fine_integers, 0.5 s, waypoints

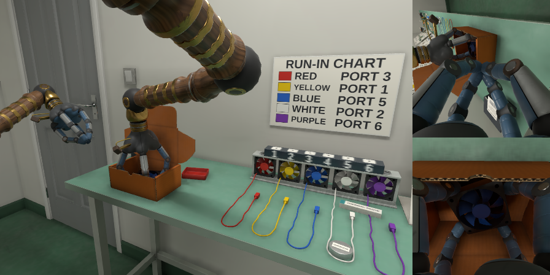R 615 115 43, 8 -1 -100, 71 70 6, 100, tips 0 -59 178, 59 1 178, 0 60 179, -59 -1 179. L 564 365 168, -1 -82 -57, -70 41 -58, 1, tips 0 12 178, 13 2 179, 0 -9 178, -13 2 179. Base. Camera -36 -491 416, 85 46 -25, 47 -88 0
61481,11538,4311,11856,28220,402,9963,0,-5914,17819,5890,131,17820,30,6008,17870,-5926,-56,17880,56413,36466,16786,9459,-23178,12030,133,0,1229,17788,1293,204,17884,-11,-864,17812,-1285,177,17908,0,0,0

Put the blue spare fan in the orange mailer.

61507,11521,4274,11841,28176,385,10693,0,-6182,17828,6262,159,17824,54,6394,17869,-6296,-79,17882,56434,36545,16756,9520,-23181,12029,0,0,1020,17638,845,210,17617,-98,-502,17682,-859,258,17691,12,-5,5
